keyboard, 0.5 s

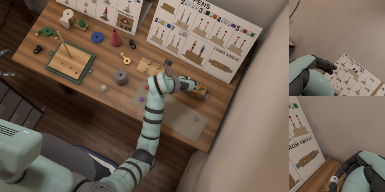R 171 1223 444, 19 80 56, 92 5 -38, 4, tips 15 27 90, 15 49 91, 5 37 56. L -519 1158 489, 94 1 34, 34 9 -94, 81, tips 13 10 103, 18 -89 104, 3 -89 105. Base. Camera 1368, -1 96 29, 100 1 0

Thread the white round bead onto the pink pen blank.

R> d5 f5 w15 x4
